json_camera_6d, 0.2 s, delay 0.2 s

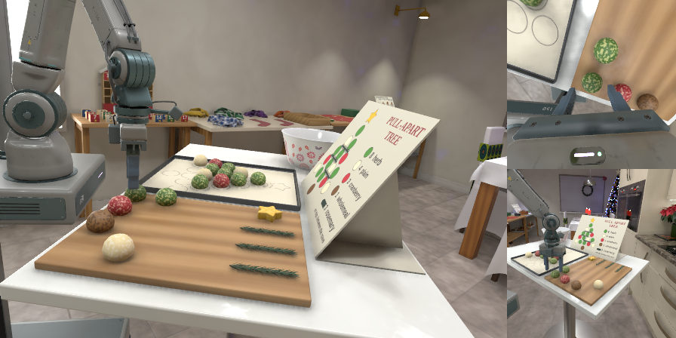R -259 19 699, -10 96 28, 38 29 -88, 60. Base. Camera 303, 10 -95 -28
{"arm": {"position": [-0.259, 0.019, 0.699], "rotation": [0.921, -0.015, 0.390, 0.377, 0.294, -0.878], "gripper": 0.060}, "base": [0.000, 0.000, 0.000]}

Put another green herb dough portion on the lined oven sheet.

{"arm": {"position": [-0.259, 0.030, 0.701], "rotation": [0.903, -0.029, 0.430, 0.419, 0.292, -0.860], "gripper": 0.060}, "base": [0.000, 0.000, 0.000]}
